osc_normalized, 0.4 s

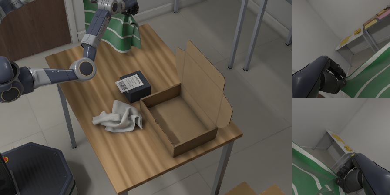R 729 85 278, 32 19 -93, 78 51 37, 1, tips 16 35 124, 20 51 126, 5 51 126, -12 47 122, -27 49 109. L 604 301 278, 33 19 -92, -84 -39 -38, 1, tips 14 -38 124, 22 -54 126, 4 -54 126, -13 -48 122, -27 -50 109. Base. Camera 77 -1299 1380, 32 58 -75, 88 -47 0

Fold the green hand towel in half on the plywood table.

[-0.002, 0.001, -0.002, 0.000, 0.000, 0.000, 0.99, 0.000, 0.000, 0.000, 0.000, 0.000, 0.000, 0.000, 0.000, 0.000, 0.000, 0.000, 0.000, 0.000, 0.000, 0.000, 0.000, 0.000, 0.000, 0.000, 0.000, 0.000, 1.00, 0.000, 0.000, 0.000, 0.000, 0.000, 0.000, -0.002, 0.006, 0.001, 0.000, 0.000, 0.000, -0.001, 0.006, 0.000, 0.000, 0.000, 0.000]
